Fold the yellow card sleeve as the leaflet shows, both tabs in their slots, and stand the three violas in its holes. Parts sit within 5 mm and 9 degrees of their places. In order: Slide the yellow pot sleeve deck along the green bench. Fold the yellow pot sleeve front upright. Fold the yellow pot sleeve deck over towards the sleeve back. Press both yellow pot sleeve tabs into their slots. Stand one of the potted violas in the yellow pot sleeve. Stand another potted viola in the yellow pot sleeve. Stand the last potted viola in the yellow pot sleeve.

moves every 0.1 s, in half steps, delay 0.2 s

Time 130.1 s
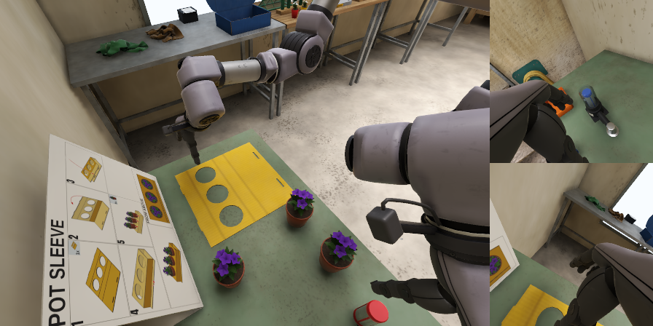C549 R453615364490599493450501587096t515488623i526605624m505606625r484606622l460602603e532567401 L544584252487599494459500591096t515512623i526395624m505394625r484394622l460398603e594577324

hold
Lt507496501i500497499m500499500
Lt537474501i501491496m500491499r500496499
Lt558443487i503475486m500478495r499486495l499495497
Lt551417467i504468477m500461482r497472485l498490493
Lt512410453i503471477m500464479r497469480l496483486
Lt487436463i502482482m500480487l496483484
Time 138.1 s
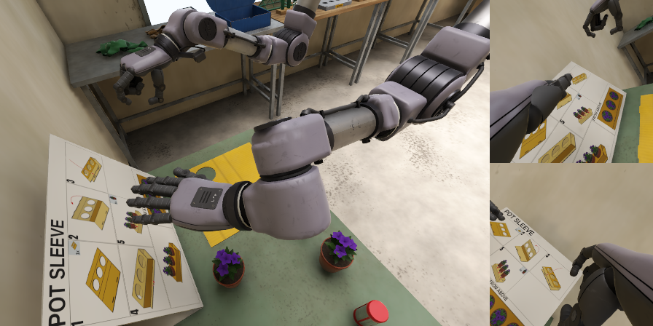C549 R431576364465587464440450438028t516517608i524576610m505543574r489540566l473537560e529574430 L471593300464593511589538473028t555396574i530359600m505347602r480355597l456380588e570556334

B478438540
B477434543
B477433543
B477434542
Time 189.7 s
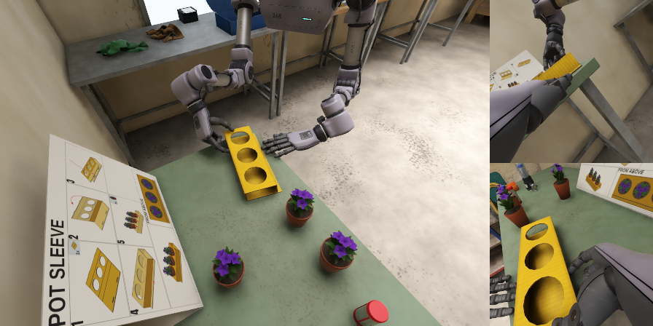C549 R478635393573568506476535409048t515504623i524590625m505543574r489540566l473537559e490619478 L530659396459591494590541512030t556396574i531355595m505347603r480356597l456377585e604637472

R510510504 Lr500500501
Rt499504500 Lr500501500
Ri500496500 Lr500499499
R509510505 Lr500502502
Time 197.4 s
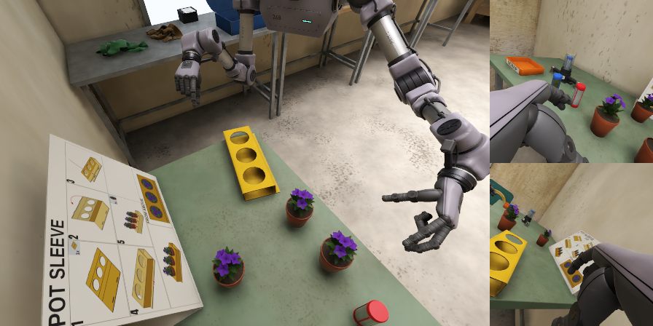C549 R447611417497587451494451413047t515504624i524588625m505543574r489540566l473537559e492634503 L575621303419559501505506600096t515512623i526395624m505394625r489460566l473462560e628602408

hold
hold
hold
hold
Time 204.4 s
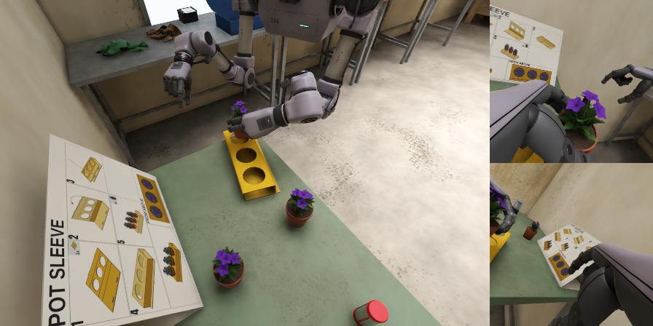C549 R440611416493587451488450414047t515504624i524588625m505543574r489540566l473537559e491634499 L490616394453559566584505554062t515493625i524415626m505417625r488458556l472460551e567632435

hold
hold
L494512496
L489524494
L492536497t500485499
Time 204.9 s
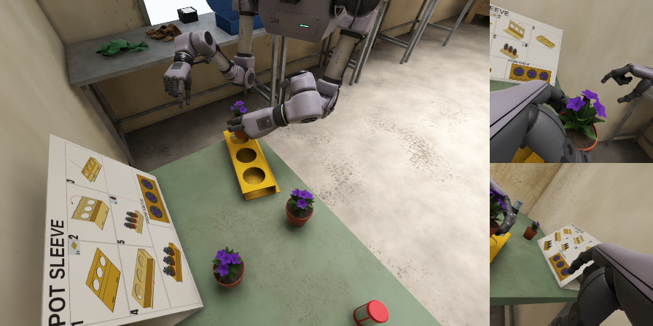C549 R440611416493587451488450414047t515504624i524588625m505543574r489540566l473537559e491634499 L490616394453559566584505554062t516493625i524415626m505417625r488457556l472460551e567632436

L497540499
L502540499500500500500
L502536499
L500528500
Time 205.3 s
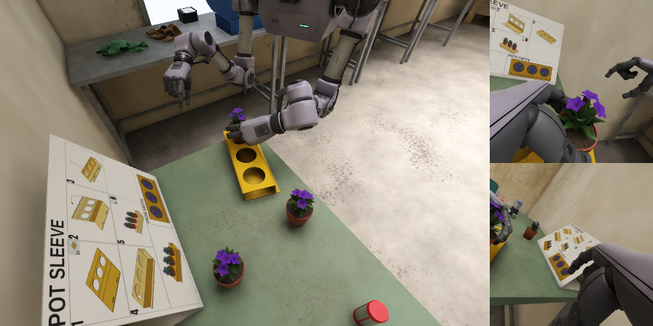C549 R440611416493587451488450414047t515504624i524588625m505543574r489540566l473537559e491634499 L488623393453559566584505554062t516493625i524415626m505417625r488457556l472460551e567633438

L500522500t501489500i500506500m500505500
L500510500t500496500i500502500m500502500
Lt500501500i500499500m500499500
hold
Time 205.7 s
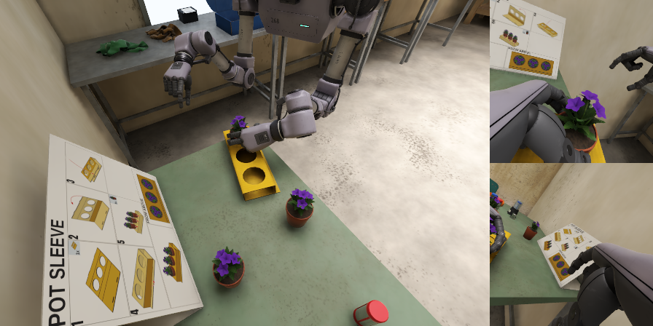C549 R440611416493587451488450414047t515504624i524588625m505543574r489540566l473537559e491634499 L489629393454559566584505554062t515493625i524415626m505417625r488457556l472460551e569634439

L500502500t500501500i500499500m500499500
Li500499500m500499500
L500500500t500503500i500497500m500497500
Lt500506500i501494500m500492500r500501503l500501502
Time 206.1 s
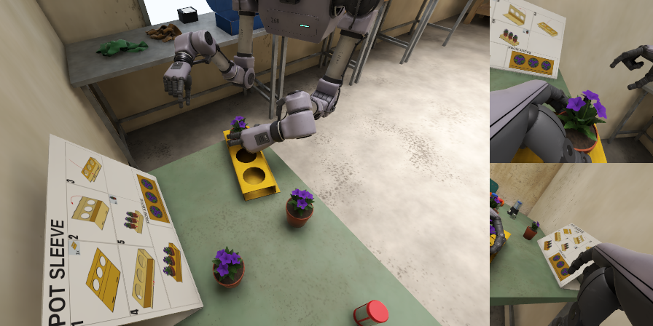C549 R440611416493587451488450414047t515504624i524588625m505543574r489540566l473537559e491634499 L489630393453559566584505554065t515495625i524414626m505416625r488457556l472460551e569634440

Lt500505500m500492500r500501505l500501504
Lt500502500r500501505l500501504
Lr500501505l500501505
Lt500499500r500501505l500501504
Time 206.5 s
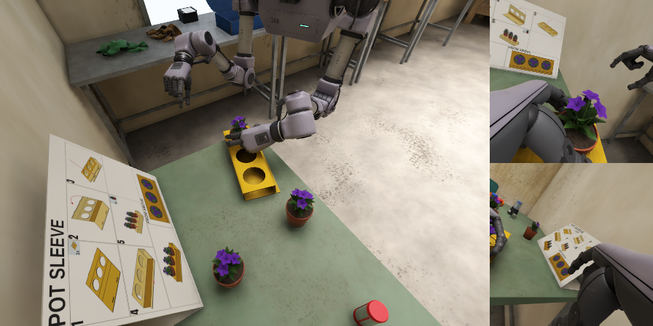C549 R440611416493587451488450414047t515504624i524588625m505543574r489540566l473537559e491634499 L489630393453559566584505554077t515500625i525408626m505408626r488458559l473461554e569634440

Lr500501504l500501504
Lr500501503
hold
L501498497t500502500i500497500m500497500
L509484486t500505500i501494500m500494500
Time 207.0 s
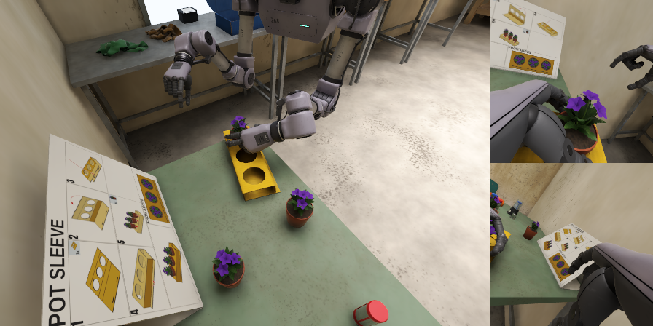C549 R440611416493587451488450414047t515504624i524588625m505543574r489540566l473537559e491634499 L489630393453559566584505554077t515500625i525408626m505407625r489460565l473462559e569634440

L519470473t500506500m500494500
L527458461t500504500i500496500
L529448454i500499500
L526440447500498500500
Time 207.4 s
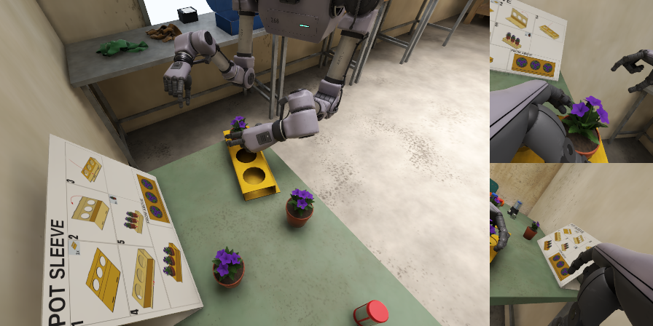C549 R440611416493587451488450414047t515504624i524588625m505543574r489540566l473537559e491634499 L491626390454559566584505554087t515504625i525402626m505402626r489460566l473462560e572633435

L520434442500496500500
L517428439500494500500
L516424438501492502500
L516422433501492502500
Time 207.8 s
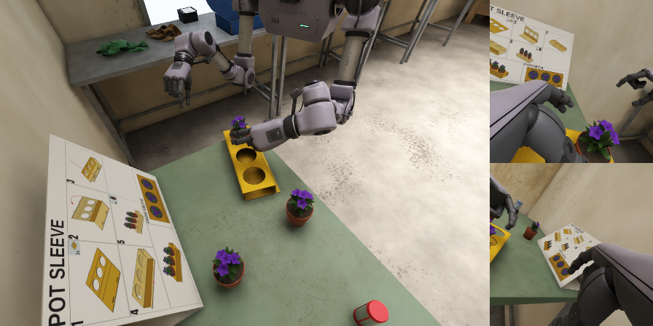C549 R440611416493587451488450414047t515504624i524588625m505543574r489540566l473537559e491634499 L496614379453559565583505555089t515506624i525401626m505401625r489460566l473462560e579628419

L517426431500492500500
L522432426500492500500
L531442421500490500500
L540460417500488500500
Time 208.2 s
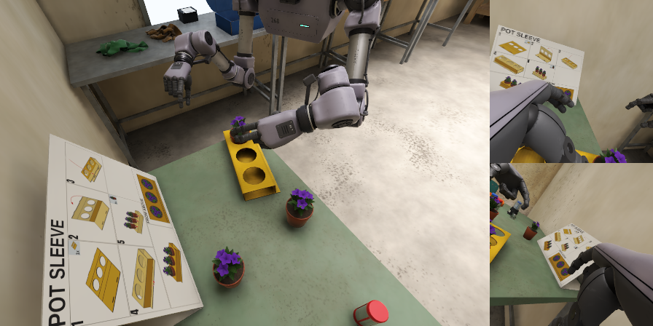C549 R440611416493587451488450414047t515504624i524588625m505543574r489540566l473537559e491634499 L499597365449559563580505560089t515506624i525401626m505401625r489460566l473462560e582619404

L546474417500488500500
L552492419500488500500
L557508417500486500500
L560528424500486500500
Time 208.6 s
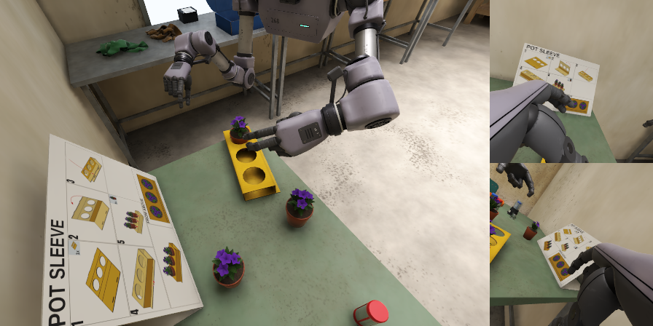C549 R440611416493587451488450414047t515504624i524588625m505543574r489540566l473537559e491634499 L508588346444559559575505566089t515506624i525401626m505401625r489460566l473462560e589608392

L561542431498488501500
L560556439500490500500
L557564449500490500500
L556574456500490500500
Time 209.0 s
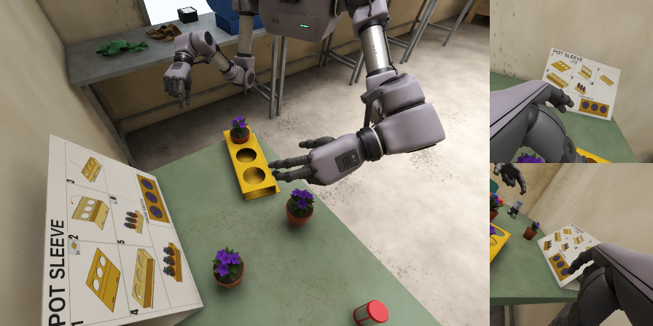C549 R440611416493587451488450414047t515504624i524588625m505543574r489540566l473537559e491634499 L520593329439559553568506573089t515506624i525401626m505401625r489460566l473462560e599602388

L554580463500492500500
L551576467499494498500
L546568469499494498500
L533548476500494500500
